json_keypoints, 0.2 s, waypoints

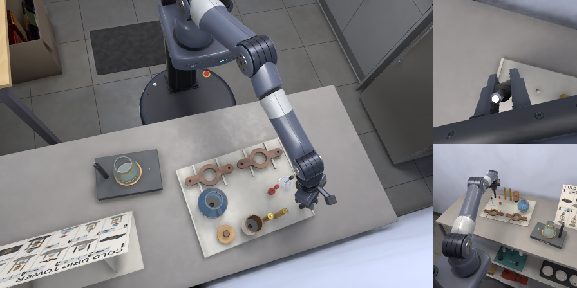R 801 211 100, 39 27 -88, 57 -82 0, 17. Base. Camera 878 -243 1103, -33 19 -92, 28 95 9
{"arm": {"points": [754.0, 179.0, 205.7, 790.2, 226.2, 99.9, 811.2, 195.7, 99.9]}, "base": [0.0, 0.0, 0.000]}

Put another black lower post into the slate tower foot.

{"arm": {"points": [753.3, 178.2, 259.4, 794.5, 218.1, 153.5, 805.8, 201.5, 153.5]}, "base": [0.2, 0.2, -0.001]}
